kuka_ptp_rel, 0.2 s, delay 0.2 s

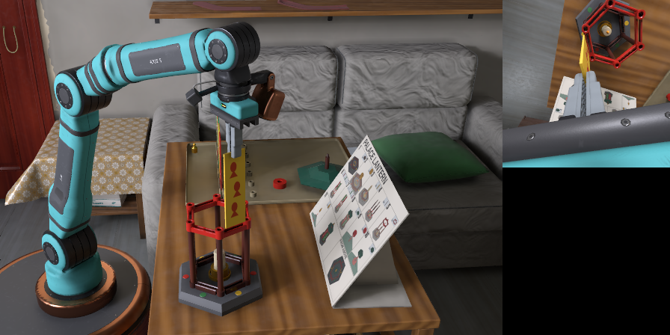R joints 27 14 59 0 107 -74, 687 -317 404, 0 0 -100, -73 68 0, 3. Base. Camera 944 -1379 931, -18 87 -46, 98 21 0

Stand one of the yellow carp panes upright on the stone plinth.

PTP_REL {A1 -0.04, A2 -0.42, A3 1.17, A4 0.00, A5 -0.74, A6 0.04}
GRIP(0.0)
